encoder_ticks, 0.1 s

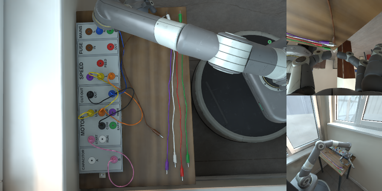R joints 18 39 -32 78 -47 118 4, 388 -385 60, -62 2 -78, -2 -100 0, 13, tips 0 -19 157, 30 122 159, 0 17 160, -30 125 157. Torso joints 506. Base. Camera 614 12 1373, -4 -11 -99, -90 43 -1
2248,2491,1683,2932,1514,3386,2098,13,0,-19,157,30,122,159,0,17,160,-30,125,157,506,0,0,2048

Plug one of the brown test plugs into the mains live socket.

2246,2490,1685,2943,1527,3362,2118,13,0,-20,157,30,126,156,0,17,160,-30,124,158,506,0,0,2048
